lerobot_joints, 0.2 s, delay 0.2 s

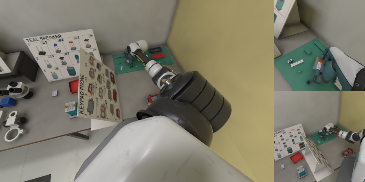R joints 21 37 64 45 -53 2, 522 -514 24, 5 21 -98, 96 -29 -1, 26, tips 16 18 107, 17 75 108, 6 44 67, -10 42 59, -21 40 54. Torso joints 448. Base. Head -50 60. Camera 36 -57 684, 32 -38 -87, -76 -64 0
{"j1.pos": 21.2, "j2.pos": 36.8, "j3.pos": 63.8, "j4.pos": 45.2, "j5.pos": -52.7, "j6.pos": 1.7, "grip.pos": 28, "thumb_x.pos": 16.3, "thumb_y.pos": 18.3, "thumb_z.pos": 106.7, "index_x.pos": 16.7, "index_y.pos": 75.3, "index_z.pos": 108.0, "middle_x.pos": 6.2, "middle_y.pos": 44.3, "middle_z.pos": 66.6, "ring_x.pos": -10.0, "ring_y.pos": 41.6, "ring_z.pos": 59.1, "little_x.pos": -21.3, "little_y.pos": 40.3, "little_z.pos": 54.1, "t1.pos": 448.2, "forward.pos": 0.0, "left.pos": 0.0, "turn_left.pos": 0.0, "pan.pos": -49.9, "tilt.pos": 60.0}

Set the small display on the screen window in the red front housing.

{"j1.pos": 0.6, "j2.pos": 38.8, "j3.pos": 87.1, "j4.pos": 25.8, "j5.pos": -51.6, "j6.pos": 41.7, "grip.pos": 12, "thumb_x.pos": 16.5, "thumb_y.pos": 21.1, "thumb_z.pos": 106.1, "index_x.pos": 17.1, "index_y.pos": 71.5, "index_z.pos": 107.0, "middle_x.pos": 6.2, "middle_y.pos": 44.5, "middle_z.pos": 66.5, "ring_x.pos": -10.0, "ring_y.pos": 41.9, "ring_z.pos": 58.3, "little_x.pos": -20.8, "little_y.pos": 40.3, "little_z.pos": 54.1, "t1.pos": 448.2, "forward.pos": 0.0, "left.pos": 0.0, "turn_left.pos": 0.0, "pan.pos": -49.9, "tilt.pos": 59.9}
